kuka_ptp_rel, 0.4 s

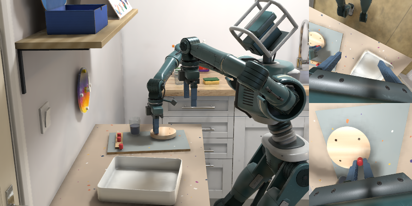R joints 110 25 -120 90 -71 69 -126, 498 -118 55, 1 0 -100, -4 100 0, 16. L joints 127 40 -97 101 -59 101 -118, 404 166 277, 0 0 -100, 0 100 0, 110. Torso joints 354. Base. Camera 778 1783 766, -14 -95 -29, -99 15 -2

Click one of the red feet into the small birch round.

R: PTP_REL {A1 -0.63, A2 -0.19, A3 -0.10, A4 -0.31, A5 -0.22, A6 -0.27, A7 -0.05}
R: GRIP(0.0)
